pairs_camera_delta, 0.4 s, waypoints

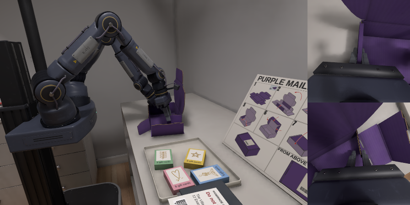R 78 78 936, 30 94 16, -35 27 -90, 19. L 66 50 1134, 64 73 24, 4 28 -96, 10. Base. Camera 387, -8 -96 -28

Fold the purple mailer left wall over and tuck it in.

R: position x=-49 y=-38 z=-39 rotation rx=+5.6 ry=-15.8 rz=+0.6 grip=-19 | L: position x=+1 y=+0 z=+0 rotation rx=-0.1 ry=+0.3 rz=-1.2 grip=-1 | base forward=+0 left=+0 turn_left=+0.0
